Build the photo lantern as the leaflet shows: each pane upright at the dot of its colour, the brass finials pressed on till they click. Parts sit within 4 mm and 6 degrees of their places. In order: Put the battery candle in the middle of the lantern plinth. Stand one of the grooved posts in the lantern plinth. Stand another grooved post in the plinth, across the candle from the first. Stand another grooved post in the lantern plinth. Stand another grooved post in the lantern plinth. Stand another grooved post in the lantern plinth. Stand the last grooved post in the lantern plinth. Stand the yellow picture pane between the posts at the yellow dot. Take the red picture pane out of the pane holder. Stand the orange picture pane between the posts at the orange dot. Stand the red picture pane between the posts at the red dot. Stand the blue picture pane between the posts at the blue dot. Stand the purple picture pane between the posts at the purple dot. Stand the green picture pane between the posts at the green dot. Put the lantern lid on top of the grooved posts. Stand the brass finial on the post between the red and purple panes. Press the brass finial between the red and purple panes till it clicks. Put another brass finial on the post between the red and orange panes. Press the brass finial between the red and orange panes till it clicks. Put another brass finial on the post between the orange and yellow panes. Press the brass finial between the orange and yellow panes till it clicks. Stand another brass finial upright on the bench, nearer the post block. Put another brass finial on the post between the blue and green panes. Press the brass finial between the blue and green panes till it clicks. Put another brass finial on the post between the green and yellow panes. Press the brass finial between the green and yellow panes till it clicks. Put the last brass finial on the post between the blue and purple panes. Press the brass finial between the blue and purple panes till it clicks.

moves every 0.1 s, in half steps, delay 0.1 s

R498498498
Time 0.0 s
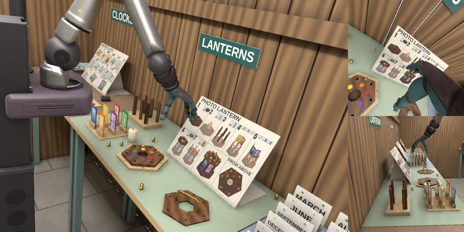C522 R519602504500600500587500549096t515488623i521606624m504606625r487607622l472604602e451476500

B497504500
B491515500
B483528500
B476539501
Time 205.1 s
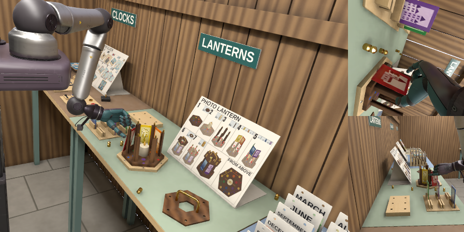C522 R474636527584539462541499591053t515500624i515594625m506543573r490541563l478539558e430532551

Rr500500502
Rm500500501r500500502l500500501
Rr500500502l500500501
R500494498
R500478496r500499501
R500456496
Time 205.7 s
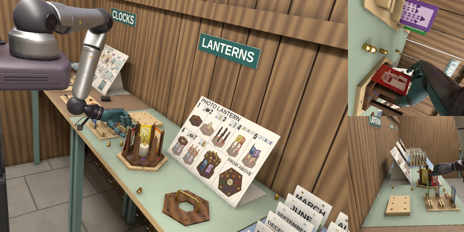C522 R474635527584539462541499591053t515500624i515594625m506543574r490541566l478539559e430531551

R500432496
R500414498
R498414498e503410490
R498424496
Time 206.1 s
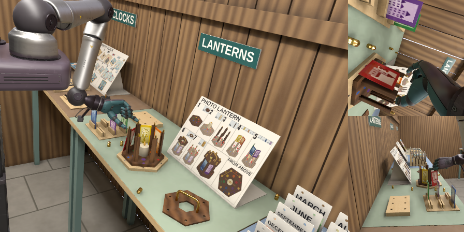C522 R474622527584539462541499591053t515500624i515594625m506543574r490540566l478539559e430518551

R500452496
hold
R500492498
hold
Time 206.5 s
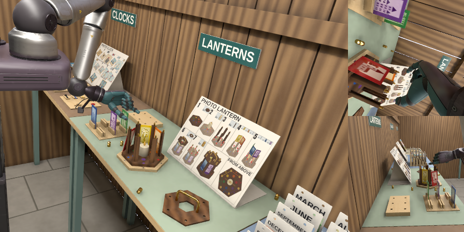C522 R474616527584539462541499591053t515500624i515594625m506543574r490540566l478539559e431511549

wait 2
Rm500500501
Rt500497500i502504500m499501511
Rt500493500i505508500m499515535
Rt500489499i506511499m499537546
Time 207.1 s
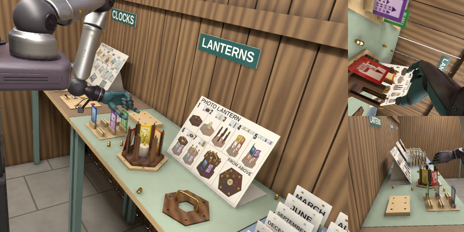C522 R474616527584539462541499591056t515499624i516596625m506543581r490540566l478539559e430511549

Rt500491499i507508499m501558537
Rm501543518
Rm501527502
Rm501511499
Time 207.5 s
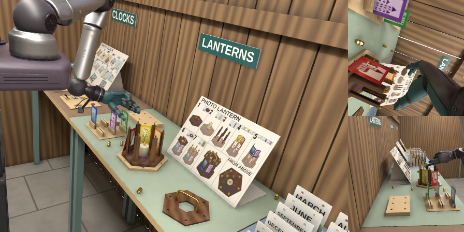C522 R474616527584539462541499591096t515489623i524606624m506598627r490540566l478539559e430511549

hold
Rm500503500
R500500496500502502500t500512501i500492501m500491500
R502500498503510506500t500516501i500488501m500489500
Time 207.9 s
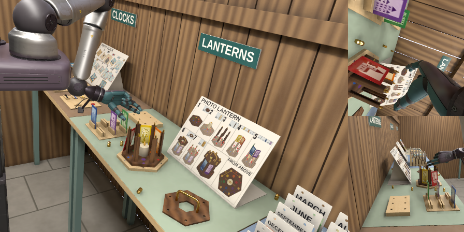C522 R474616526584539462542500591091t515495624i524601625m506601626r490540566l478539559e431511549

R502500498505518510500t500514501i500487501m500489500
R504498500507524513500t500511500i500489500m500489500
R504498500508528517500t500513500i500489500m500488500
R506500499510532519500t500513500i500490500m500488500
